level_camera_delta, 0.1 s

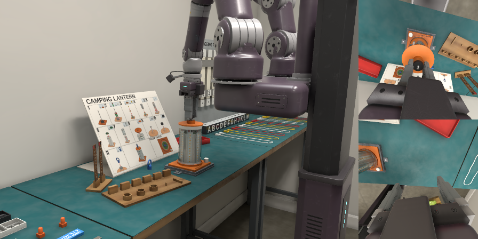R 197 189 1416, 1 100 -1, 33 0 94, 94. L 48 200 1210, 0 100 0, -54 0 -84, 27. Base. Camera 407, 0 18 98, 100 -2 0

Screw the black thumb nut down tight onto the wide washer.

R500500500 L501504499500549501490 B500500500
